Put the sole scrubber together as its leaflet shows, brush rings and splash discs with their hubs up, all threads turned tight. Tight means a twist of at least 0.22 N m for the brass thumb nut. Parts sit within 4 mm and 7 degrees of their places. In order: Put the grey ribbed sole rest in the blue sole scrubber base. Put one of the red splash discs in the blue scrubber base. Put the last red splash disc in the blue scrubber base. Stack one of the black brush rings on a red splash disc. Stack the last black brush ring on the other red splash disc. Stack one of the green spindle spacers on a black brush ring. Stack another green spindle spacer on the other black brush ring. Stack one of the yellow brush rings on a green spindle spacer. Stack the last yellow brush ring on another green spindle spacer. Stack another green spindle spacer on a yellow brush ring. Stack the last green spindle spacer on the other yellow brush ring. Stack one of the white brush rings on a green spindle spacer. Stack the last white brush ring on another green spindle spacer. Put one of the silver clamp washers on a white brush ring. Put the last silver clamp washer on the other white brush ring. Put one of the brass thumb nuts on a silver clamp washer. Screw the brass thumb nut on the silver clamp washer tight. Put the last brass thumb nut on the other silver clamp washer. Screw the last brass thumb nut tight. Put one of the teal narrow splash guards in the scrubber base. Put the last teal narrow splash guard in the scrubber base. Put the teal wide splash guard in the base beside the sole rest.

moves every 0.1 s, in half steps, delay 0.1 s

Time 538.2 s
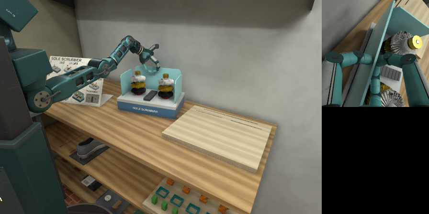C527 R501590548562573473462499408001t500486637i504503637m493504637e429569492

hold
hold
hold
hold
R500498500
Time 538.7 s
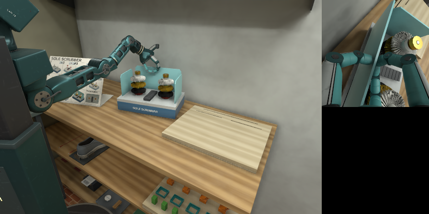C527 R501589548562574473462499408001t500486637i504503637m493504637e429569492

R503494497
R507492496500500497500
R509492495500502494500
R508494494
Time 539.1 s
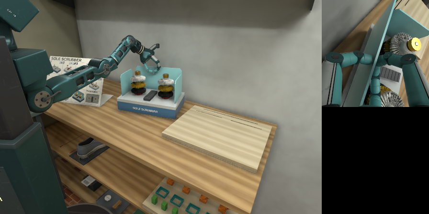C527 R502589547563572473461500408001t500486637i504503637m493504637e429569492

R508494494500500497500
R509494492500500494500
R510494494
R509494495500502497500
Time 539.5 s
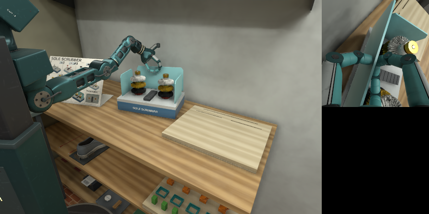C527 R504588546565571473461501408001t500486637i504503637m493504637e430572492

R508492494500502494500
R508494494
R505500496500500497500
R502504499
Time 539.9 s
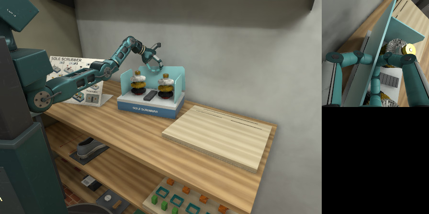C527 R506587545567569473460502408001t500486637i504503637m493504637e430573491

R496508501
R493508501
R492506499
R489504499
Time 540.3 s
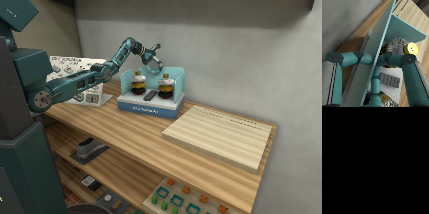C527 R505589545567569473460502408001t500486637i504503637m493504637e430576492

R489502499
R489502499
R487500500
R487502500
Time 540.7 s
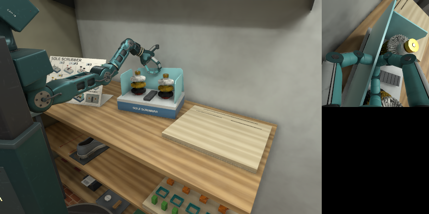C527 R503590545567569473460502408001t500486637i504503637m493504637e429579492

R487502500
R490502503
R492502506500500503500t500512490
R491504508
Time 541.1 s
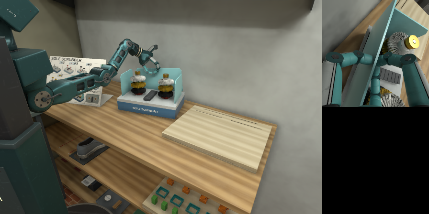C527 R501590546567569473460502408001t500486637i504503637m493504637e428580493

R492504509
R491504511501500502500
R493502511501500502500
R495502510501500502500
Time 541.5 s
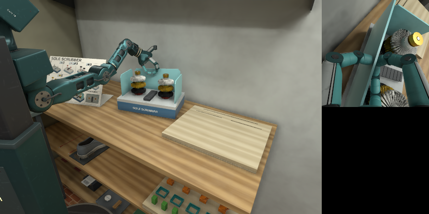C527 R499592548566570473460502408001t500486636i504503637m493504637e427578493

R498502504503500503500
R501506502502498506500
R504508499
R507514499500500503500
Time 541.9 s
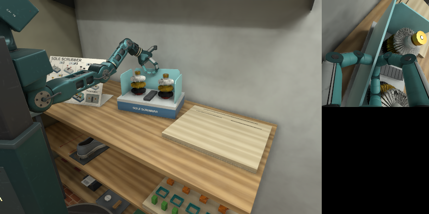C527 R499592548564572474461502408001t500486636i505503637m493504637e427576493

R508518501
R501500502500500500500
hold
R501500502501500502500
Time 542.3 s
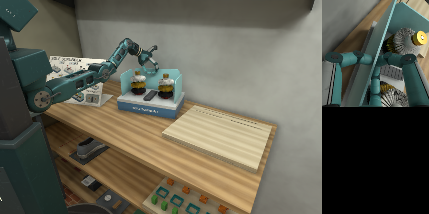C527 R499592549564572474461502408001t500486636i505503637m494504637e427576493

hold
R500500497500500500500
hold
R501498502
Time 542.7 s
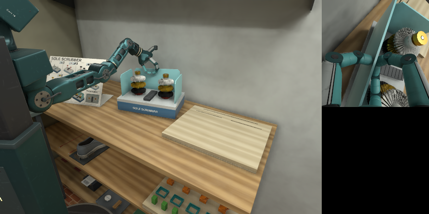C527 R499592548564572474461502408001t500486636i505503637m494504637e427576493

R503494500
R502490499501500502500
R500486500
R500486500
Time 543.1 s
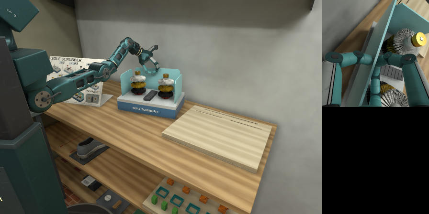C527 R500591549563573474461502408001t500486636i505503637m494504637e428573493

R500486500
R502486499
R503488497
R507494496
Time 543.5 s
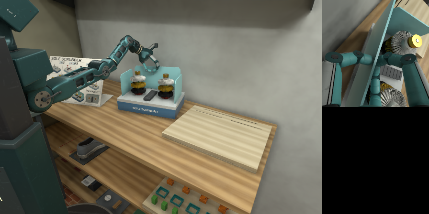C527 R500588548563573474461502408001t500486636i504503637m493504637e428571493

R510496497
R509496495500500497500
R509496495
R509498495
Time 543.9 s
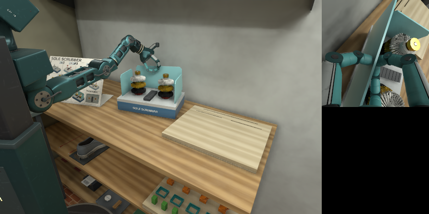C527 R502588547564572474461502408001t500486636i504503637m494504637e429571492

R509496495
R509496495t500512492i482490482
R509496495502500499500
R510496497
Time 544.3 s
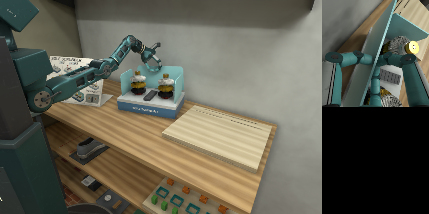C527 R504587546564572475461503408001t500486636i504503637m494504637e430570491

R509498498
R507498496502498499500
R502504496
R497508500
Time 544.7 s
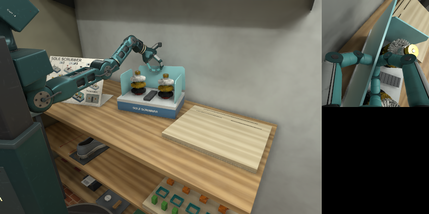C527 R506588546565572476461504408001t500486636i504503637m494504637e431572491

R494508502
R490506501
R489504499
R489502499
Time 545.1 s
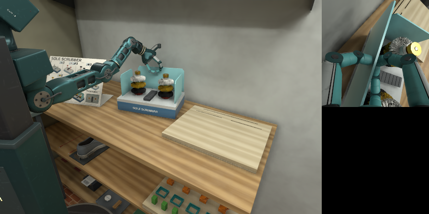C527 R505589546565572476462504408001t500486636i504503637m494504637e430575491

R489502499
R487502500
R487502500
R490502501
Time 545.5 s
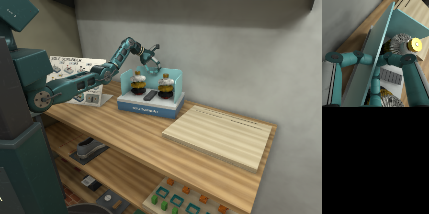C527 R502590546565572476462504408001t500486636i504503637m494504637e429578492

R490502503
R490504506498500501500
R491506508
R491508508500500503500
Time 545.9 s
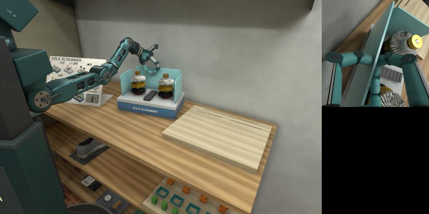C527 R500590547565572475461503408001t500486636i505503637m494504637e428578492

R492510509
R491512511500500503500
R501500502500500500500
hold
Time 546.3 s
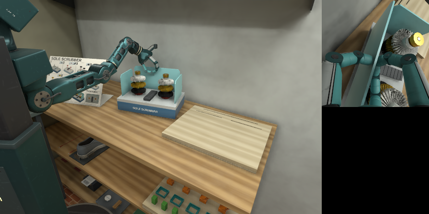C527 R499590548564573476461504408001t500486636i505503637m494504637e428577493

hold
hold
hold
Rt500511492i482489481
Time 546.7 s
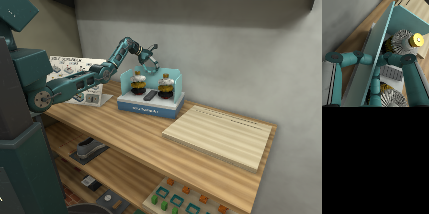C527 R500590548564573476461503408001t500486636i505503637m494504637e428577493

hold
R500498500
R498492501
R494490502498500501500i482490483
R490492503
R490494503498500501500
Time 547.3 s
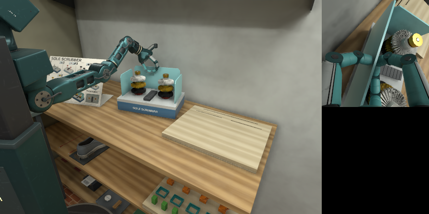C527 R499589548564573475461502408001t500486636i504503637m494504637e427575493

R490494503
R490492503498500501500
R490494503498500504500
R490494503
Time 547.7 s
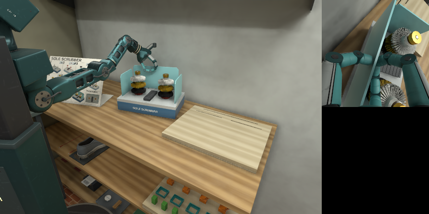C527 R497588549562574474461500408001t500486636i504503637m494504637e426571493

R488494505498500501500
R488494505498500501500
R491496502
R496502501500500503500
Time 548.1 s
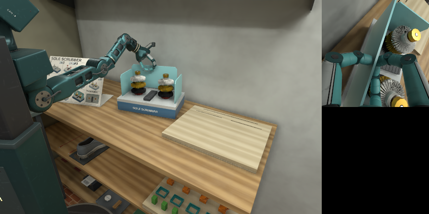C527 R494587550562574473461499408001t500486636i504503637m494504637e425569494

R500506500
R502506499
R503508497
R506506495
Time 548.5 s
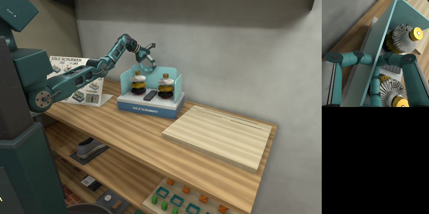C527 R495589550561575473461498408001t500486636i504503637m494504637e426570494

R508502494
R506502492
R506502492
R508502494
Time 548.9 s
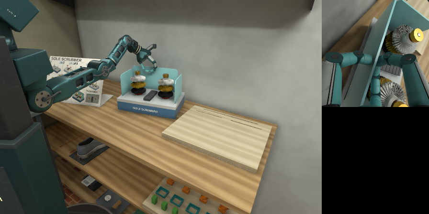C527 R496590548561575473461499408001t500486636i504503637m494504637e427572493

R509502492
R510504494499500498500
R510504497
R510502499t500512491
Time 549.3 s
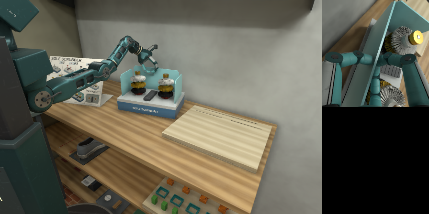C527 R499591547561574473461498408001t500486636i504503637m494504637e428573493

R508502501500500497500
R508502501
R510502502499500498500
R510502502497500497500
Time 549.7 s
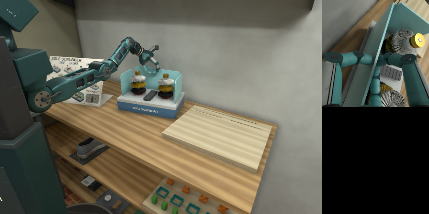C527 R501592547562573472461498408001t500486636i504503637m494504637e429571492

R504504502499500496500
R497508503500500494500
R495508504
R495510504499500496500
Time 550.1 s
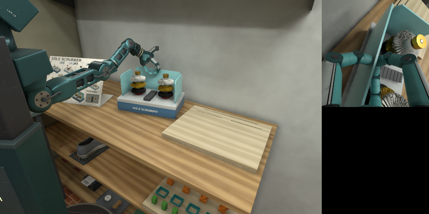C527 R501593548564571472461499408001t500486636i504503637m494504637e428574493

R497508503
R497510503
R498510501
hold
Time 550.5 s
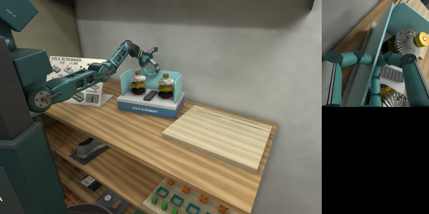C527 R500594548566570472461500408001t500486636i505503637m494504637e427575493

hold
hold
R501500502500500500500
hold
hold
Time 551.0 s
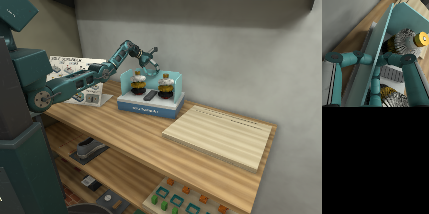C527 R500594548566570472461500408001t500486636i505503637m494504637e427575493

hold
R500498500
hold
hold
Ri483490483m516491483
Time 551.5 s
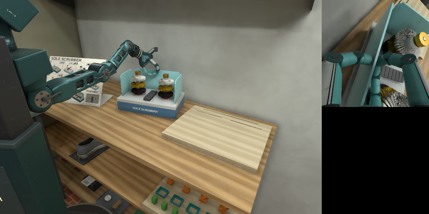C527 R500594549565570472461500408001t500486636i505503637m494504637e427575493

hold
R500502500t500506496i492495492m508495492
R500508500498500501500t500500501i502501500m498501500
R500510500t500499500i503502500m497502500
R500510500t500498500i504502500m496502500
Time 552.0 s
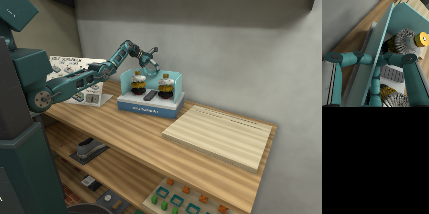C527 R500595548565570471461499408004t500486636i506504637m492505637e427575493

Rt500497500i503502500m497502500
Rt500497500m497502500
Rt500492500i510506500m491505500
Rt500492500i511506500m491505500
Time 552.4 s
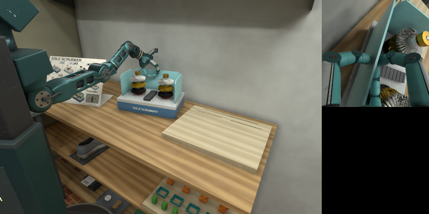C527 R500596549565570471461499408013t500482636i510506636m488507637e427575493

Rt500496500
Rt500501500m497502500
Ri501501500
hold
hold
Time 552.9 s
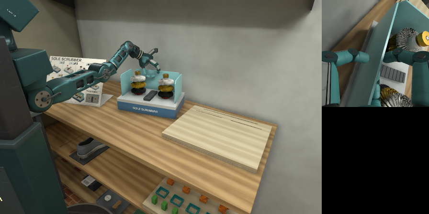C527 R500596549565570471461499408027t500479636i519511636m481511637e427575493

R500500503m501500500
hold
R500500503
R501500504
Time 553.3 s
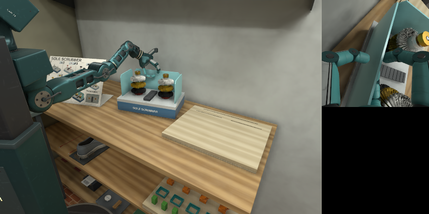C527 R500596549565570471461499408026t500479636i519511636m481511637e427574493

hold
hold
hold
hold
